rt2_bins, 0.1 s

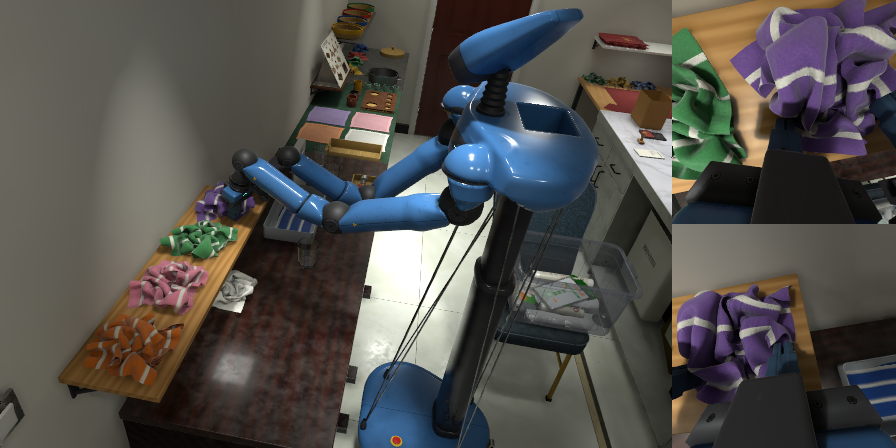R 758 -71 310, 69 -1 -72, 0 -100 1, 2. L 752 65 308, 24 -9 -97, -38 -92 0, 2. Base. Camera 269 1367 1247, 9 -82 -57, -98 -16 7

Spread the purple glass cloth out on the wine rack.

0 126 127 133 128 128 127 252 127 128 133 126 125 132 255 128 128 128
